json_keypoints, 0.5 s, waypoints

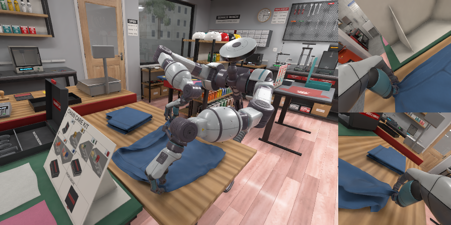R 670 -121 77, 0 0 -100, 11 -99 0, 0, tips 24 62 150, 30 82 154, 7 55 152. L 1079 194 37, -9 0 -100, -100 1 9, 0, tips 22 -45 154, 32 -63 155, 5 -58 154. Base. Camera 1432 557 572, -67 -63 -39, -69 72 5
{"right": {"points": [670.0, -121.3, 197.4, 669.4, -110.9, 77.5, 671.5, -130.8, 77.4], "thumb": [23.5, 61.8, 150.0], "index": [30.3, 81.9, 153.7], "middle": [6.7, 55.4, 151.7]}, "left": {"points": [1089.7, 193.4, 156.3, 1069.3, 193.8, 37.7, 1089.2, 193.6, 35.9], "thumb": [21.9, -45.3, 153.9], "index": [31.8, -63.0, 155.1], "middle": [4.8, -57.9, 153.8]}, "base": [0.0, 0.0, 0.000]}

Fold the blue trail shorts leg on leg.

{"right": {"points": [679.9, -158.9, 239.5, 678.4, -148.3, 119.5, 682.0, -168.0, 119.4], "thumb": [25.1, 80.8, 140.5], "index": [29.7, 67.6, 149.2], "middle": [6.6, 51.0, 149.5]}, "left": {"points": [1089.9, 193.0, 156.3, 1069.5, 193.5, 37.6, 1089.5, 193.3, 35.9], "thumb": [25.2, -77.0, 140.9], "index": [28.3, -42.9, 146.1], "middle": [6.5, -51.0, 149.8]}, "base": [0.0, -0.2, 0.000]}
